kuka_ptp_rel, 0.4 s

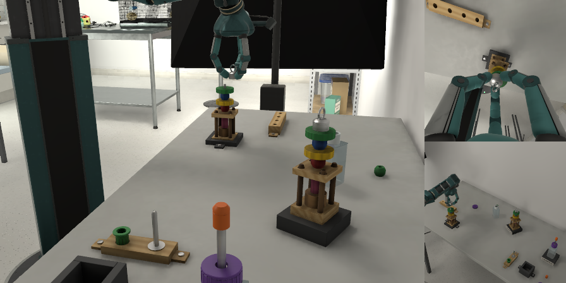R joints -40 33 67 39 -92 102, 407 369 181, 0 0 -100, 53 -85 0, 19, tips 0 -15 152, 16 9 152, -17 10 152. Torso joints 837. Base. Camera 1335 -195 372, -83 45 -33, 48 88 -1

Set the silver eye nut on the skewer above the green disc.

PTP_REL {A1 -0.05, A2 0.12, A3 -0.27, A4 -0.03, A5 0.12, A6 -0.04}
GRIP(4.0)
SET_thumb({thumb_x 0.0, thumb_y -0.7, thumb_z 1.1})
SET_index({index_x -0.1, index_y 0.9, index_z -0.8})
SET_base({forward 0.5, left 0.0, turn_left -0.14})
